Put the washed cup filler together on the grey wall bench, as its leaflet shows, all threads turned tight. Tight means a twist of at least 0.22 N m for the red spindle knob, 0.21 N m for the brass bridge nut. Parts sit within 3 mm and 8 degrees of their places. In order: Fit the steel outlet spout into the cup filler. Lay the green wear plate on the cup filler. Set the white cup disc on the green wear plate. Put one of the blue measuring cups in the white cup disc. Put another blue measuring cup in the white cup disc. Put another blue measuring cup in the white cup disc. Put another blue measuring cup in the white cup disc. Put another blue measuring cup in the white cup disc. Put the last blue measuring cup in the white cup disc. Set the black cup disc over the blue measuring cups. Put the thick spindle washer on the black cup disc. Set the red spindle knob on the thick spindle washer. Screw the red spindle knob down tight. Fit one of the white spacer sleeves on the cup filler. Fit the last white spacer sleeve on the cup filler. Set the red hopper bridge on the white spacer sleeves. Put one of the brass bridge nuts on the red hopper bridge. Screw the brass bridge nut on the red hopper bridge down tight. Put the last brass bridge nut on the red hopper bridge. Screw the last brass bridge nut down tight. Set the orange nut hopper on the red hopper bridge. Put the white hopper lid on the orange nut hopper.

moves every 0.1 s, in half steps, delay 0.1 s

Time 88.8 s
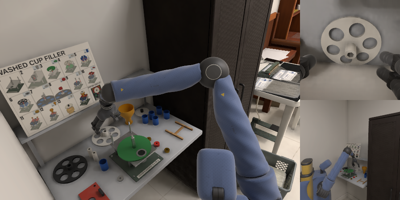C532 R420680482471591531427500431102t500432677i515557678m485556678e553587434

R486540512505498506500t500509500i500488500m500489500
R490530507t500509500i500488500m500488500
R495516504502500501500t500510500i500488500m500488500
Rt500509500i500488500m500488500
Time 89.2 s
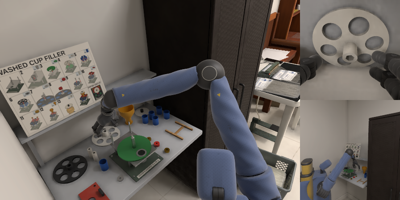C532 R417688485468589533428500430077t500444677i515543678m485543678e551591438

Rt500511500i500488500m500488500
Rt500511500i500494500m500494500
Rt500512500i500495500m500495500
Rt500513500
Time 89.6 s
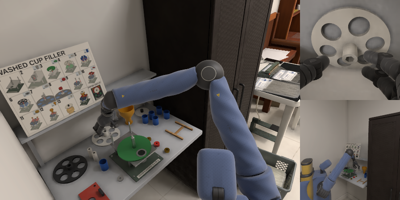C532 R416688485468588534428500430052t500457677i515531678m485531678e551591438

Rt500502499
R501498498t500505499i500495499m500495499
Rt500505500i500499500m500500499
Rt500506499i500497499m500497499
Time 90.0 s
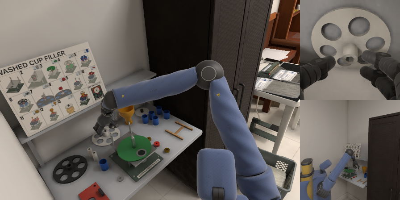C532 R417688485468588534428500430040t500465677i515527678m485527678e552591438

R498498499t500510497i500494498m500494498
Rt500501500i500502500m500502501
R497504500t500499501m500503501
R495514504
